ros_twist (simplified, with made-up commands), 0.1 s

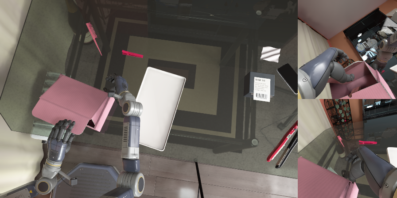R 638 -126 814, 11 76 -64, 99 -15 0, 34, tips 15 22 124, 21 72 125, 4 71 126, -12 72 121, -27 74 110. L 394 -45 945, 90 -23 -37, -36 9 -93, 56, tips 14 -12 124, 21 -82 125, 4 -82 125, -13 -83 121, -27 -85 109. Base. Camera 282 -375 1919, 26 3 -96, 10 -99 -1

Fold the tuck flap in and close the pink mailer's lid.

right_twist: {linear: {x: 0.000, y: 0.000, z: 0.000}, angular: {x: 0.00, y: 0.00, z: 0.00}}
right_gripper: {position: 0.034}
right_thumb: {thumb_x: 0.000, thumb_y: 0.000, thumb_z: 0.000}
right_index: {index_x: 0.000, index_y: 0.000, index_z: 0.000}
right_middle: {middle_x: 0.000, middle_y: 0.000, middle_z: 0.000}
right_ring: {ring_x: 0.000, ring_y: 0.000, ring_z: 0.000}
right_little: {little_x: 0.000, little_y: 0.000, little_z: 0.000}
left_twist: {linear: {x: -0.039, y: 0.006, z: 0.001}, angular: {x: 0.16, y: 0.65, z: 0.03}}
left_gripper: {position: 0.056}
left_thumb: {thumb_x: 0.000, thumb_y: 0.000, thumb_z: 0.000}
left_index: {index_x: 0.000, index_y: 0.000, index_z: 0.000}
left_middle: {middle_x: 0.000, middle_y: 0.000, middle_z: 0.000}
left_ring: {ring_x: 0.000, ring_y: 0.000, ring_z: 0.000}
left_little: {little_x: 0.000, little_y: 0.000, little_z: 0.000}
cmd_vel: {linear: {x: 0.000, y: 0.000}, angular: {z: 0.00}}
